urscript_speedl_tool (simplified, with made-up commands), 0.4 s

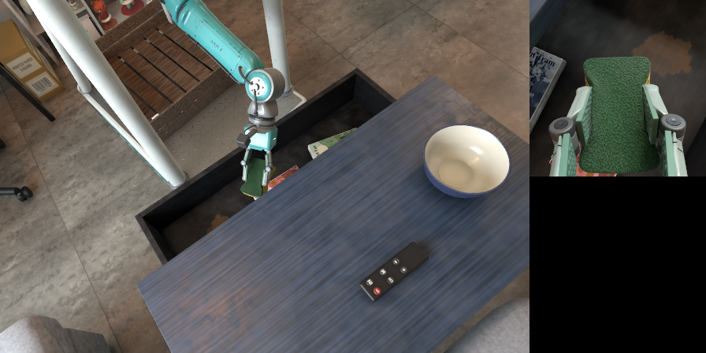R -135 848 449, -20 75 -63, -93 5 36, 42. Camera 1357, -12 88 46, 99 13 0

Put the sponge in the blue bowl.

speedl(in_tool([0.023, -0.136, -0.196, 0.15, 0.05, -0.11]), a=5)
rq_move(148)
